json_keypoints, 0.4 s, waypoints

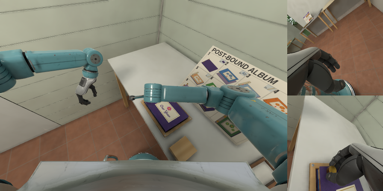R 460 -35 883, 1 0 -100, 99 -15 1, 17, tips 16 31 124, 24 62 125, 7 64 125. L 431 288 927, 0 0 -100, 86 -52 0, 33, tips 15 -23 124, 24 -70 125, 7 -71 126. Base. Head 0 54. Camera 138 1 1361, 58 0 -81, 0 -100 0
{"right": {"points": [459.5, -34.5, 1002.6, 441.7, -32.0, 882.5, 478.6, -37.8, 882.7], "thumb": [16.3, 30.6, 124.2], "index": [23.9, 62.3, 125.2], "middle": [6.5, 63.5, 125.5]}, "left": {"points": [431.7, 288.3, 1047.3, 454.0, 274.2, 927.2, 408.6, 301.5, 927.3], "thumb": [15.3, -22.9, 124.1], "index": [23.9, -70.4, 125.4], "middle": [6.5, -71.3, 125.6]}, "base": [0.0, 0.0, 0.000], "head": [0.001, 0.948]}

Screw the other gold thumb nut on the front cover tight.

{"right": {"points": [460.0, -34.6, 1002.3, 442.2, -49.1, 882.5, 477.0, -22.4, 882.1], "thumb": [16.1, 26.6, 124.5], "index": [23.9, 66.4, 125.2], "middle": [6.5, 67.2, 125.5]}, "left": {"points": [431.7, 287.7, 1047.4, 454.0, 273.7, 927.4, 408.7, 301.0, 927.4], "thumb": [15.1, -23.1, 124.1], "index": [23.8, -70.4, 125.4], "middle": [6.6, -71.4, 125.6]}, "base": [-0.1, 0.1, 0.000]}
